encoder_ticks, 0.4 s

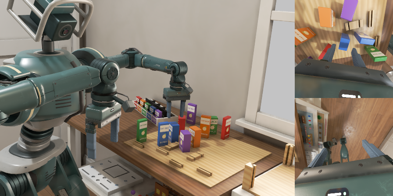R joints 111 54 -91 121 -71 97 -112, 364 -202 243, 0 0 -100, 0 -100 0, 110. L joints 93 88 -92 112 -89 91 -24, 364 431 135, 0 0 -100, -76 -66 0, 50. Torso joints 403. Base. Camera 798 -959 647, -36 88 -29, 92 39 4
3307,2667,1014,3425,1235,3155,771,110,3104,3046,1003,3326,1030,3081,1770,50,403,0,0,2048

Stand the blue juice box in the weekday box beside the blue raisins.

3307,2666,1013,3424,1235,3155,771,110,3080,3046,989,3325,1015,3047,1763,50,403,0,0,2048
